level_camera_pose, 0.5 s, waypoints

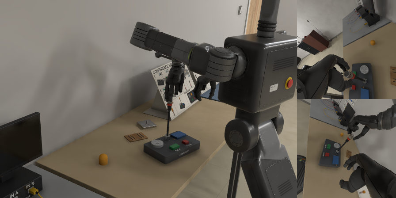R 298 576 1581, 0 100 0, -96 0 -29, 40, tips 15 19 124, 24 74 125, 6 74 126, -10 40 66, -21 39 59. L 123 544 1474, 0 100 1, 26 0 97, 32, tips 15 -23 125, 23 -70 125, 6 -71 125, -10 -40 66, -21 -39 59. Base. Camera 799, 2 35 94, 100 -5 0
R575644645500600500404500471040t500500500i500500500m500500500r500500500l500500500 L531636619500600501526500597032t500500500i500500500m500500500r500500500l500500500 B500500500

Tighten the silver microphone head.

Rt500499500r500500499l501500499 L531636618499600500422500563031l501501499
